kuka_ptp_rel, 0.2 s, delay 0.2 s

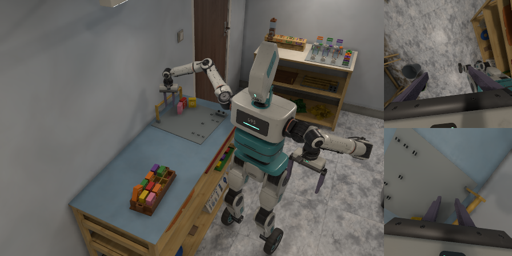R joints 60 126 -93 70 -63 71 -99, 30 -762 154, 0 0 -100, 62 -78 0, 44. L joints 156 75 -122 108 -64 115 -145, 332 398 377, 0 0 -100, 0 -100 0, 128. Torso joints 391. Base. Camera 1402 715 1481, -58 -54 -61, -66 75 -2

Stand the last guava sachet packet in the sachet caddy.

R: PTP_REL {A1 0.00, A2 -0.05, A3 -0.02, A4 0.05, A5 0.00, A6 -0.06, A7 0.08}
L: PTP_REL {A1 0.07, A2 0.09, A3 0.04, A4 0.04, A5 -0.01, A6 0.12, A7 0.00}
SET_base({forward 0.0, left 0.0, turn_left -3.38})
